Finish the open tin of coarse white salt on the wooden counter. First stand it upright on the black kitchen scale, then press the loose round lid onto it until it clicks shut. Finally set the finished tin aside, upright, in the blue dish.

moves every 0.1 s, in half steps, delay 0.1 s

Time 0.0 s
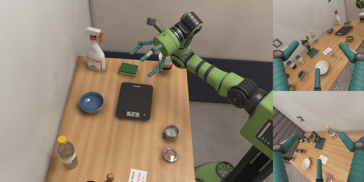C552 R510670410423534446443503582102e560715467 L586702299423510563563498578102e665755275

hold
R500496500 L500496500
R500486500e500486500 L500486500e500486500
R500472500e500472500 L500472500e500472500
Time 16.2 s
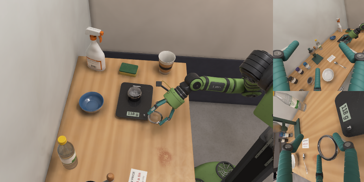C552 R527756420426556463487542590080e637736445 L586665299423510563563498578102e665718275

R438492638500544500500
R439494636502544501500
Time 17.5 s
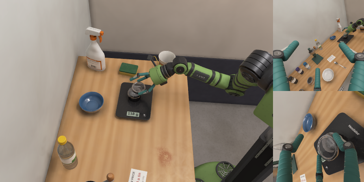C552 R510754457418556495523541588080e624739447 L586665299423510563563498578102e665718275

R482512499
R476518497
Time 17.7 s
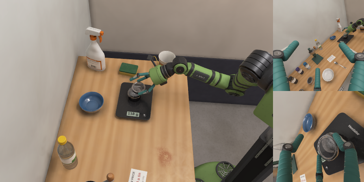C552 R510754457418556495523541588080e623739447 L586665299423510563563498578102e665718275

R473520499
R480520498
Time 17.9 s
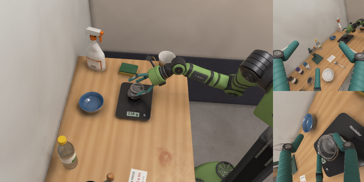C552 R508756457418556495523542588080e621739446 L586665299423510563563498578102e665718275

R488520499
R496518499
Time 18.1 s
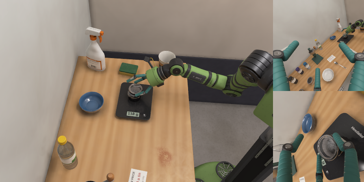C552 R506757457418556495523541588080e620740446 L586665299423510563563498578102e665718275

R500518500
R502516501
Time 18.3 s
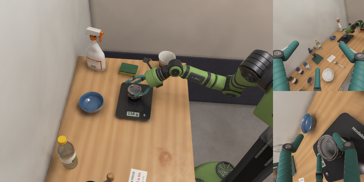C552 R506759457418556495523541588080e620740446 L586665299423510563563498578102e665718275

R502516501
hold
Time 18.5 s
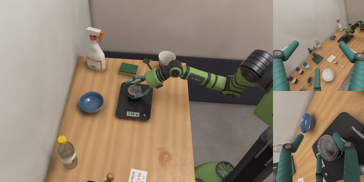C552 R506760457418556495523541588080e620740445 L586665299423510563563498578102e665718275

R500506500
hold
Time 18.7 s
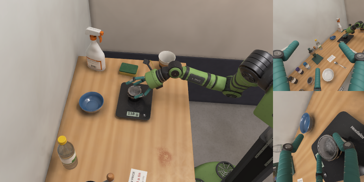C552 R506761457418556495523541588080e621740445 L586665299423510563563498578102e665718275

hold
hold
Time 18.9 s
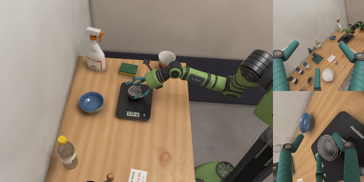C552 R506761457418556495523541588080e621740445 L586665299423510563563498578102e665718275

R500504500
R500508500
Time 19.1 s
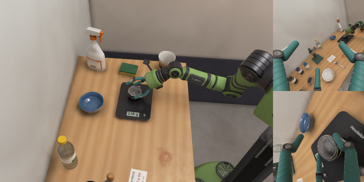C552 R506761457418556495523541588080e621740445 L586665299423510563563498578102e665718275

R500512500
R500516500
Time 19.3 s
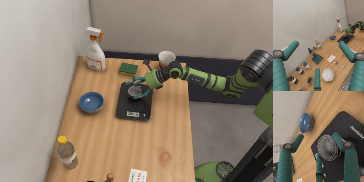C552 R506761457417556495523541588080e621740445 L586665299423510563563498578102e665718275

R500520500
R500524500
